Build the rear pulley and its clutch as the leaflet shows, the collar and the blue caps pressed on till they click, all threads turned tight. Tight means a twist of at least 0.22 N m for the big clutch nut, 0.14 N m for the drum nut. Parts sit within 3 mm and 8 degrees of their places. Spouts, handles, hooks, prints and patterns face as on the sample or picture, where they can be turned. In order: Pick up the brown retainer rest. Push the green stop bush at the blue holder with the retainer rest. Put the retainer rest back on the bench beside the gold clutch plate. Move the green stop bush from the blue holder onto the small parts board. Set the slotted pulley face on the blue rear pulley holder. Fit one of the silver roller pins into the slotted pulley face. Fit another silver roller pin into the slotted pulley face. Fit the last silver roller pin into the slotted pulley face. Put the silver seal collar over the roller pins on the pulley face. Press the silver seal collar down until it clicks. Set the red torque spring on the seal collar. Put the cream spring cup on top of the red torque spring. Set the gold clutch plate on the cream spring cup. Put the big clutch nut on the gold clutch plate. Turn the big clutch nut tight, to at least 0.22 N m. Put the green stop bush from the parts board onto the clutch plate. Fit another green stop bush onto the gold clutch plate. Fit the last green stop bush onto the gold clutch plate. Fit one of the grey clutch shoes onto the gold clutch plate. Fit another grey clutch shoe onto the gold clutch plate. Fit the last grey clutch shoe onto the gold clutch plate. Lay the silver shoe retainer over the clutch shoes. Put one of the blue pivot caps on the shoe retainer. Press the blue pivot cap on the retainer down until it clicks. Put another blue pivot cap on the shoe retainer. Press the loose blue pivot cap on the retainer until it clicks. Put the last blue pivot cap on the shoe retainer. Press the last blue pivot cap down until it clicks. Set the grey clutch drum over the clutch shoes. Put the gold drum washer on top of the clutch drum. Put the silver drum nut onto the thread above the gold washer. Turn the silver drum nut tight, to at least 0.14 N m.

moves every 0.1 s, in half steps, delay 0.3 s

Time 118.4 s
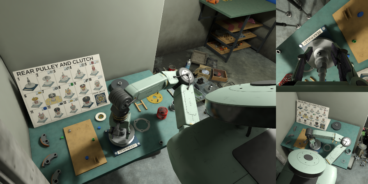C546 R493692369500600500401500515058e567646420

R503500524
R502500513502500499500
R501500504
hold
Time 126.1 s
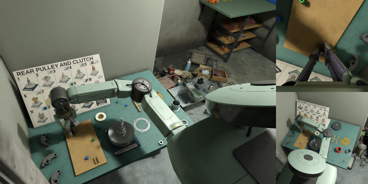C546 R429707378500600500440500420015e514657407

hold
R502492501500504500497
R506484500500510500500
R518478501500528500500
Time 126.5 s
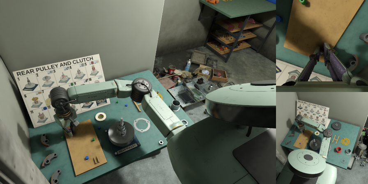C546 R429707378500600500440500420011e514657407

R530474505500550500500
R544472507500570500500
R552474508501582498500
R554476508501588498500
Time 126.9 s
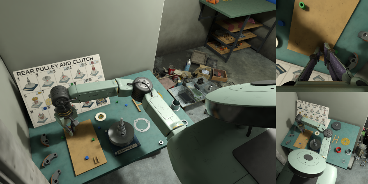C546 R432703379500600500428500431010e518654409

R553476506500588500500
R554474508500590500500
R556476509500590500500
R556476509498590499500
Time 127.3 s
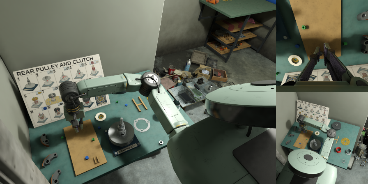C546 R443698380500600501401500485010e528648413

R555476506499590498500
R552476508501590498500
R554474508500592500500
R554476508498588499500e556476501
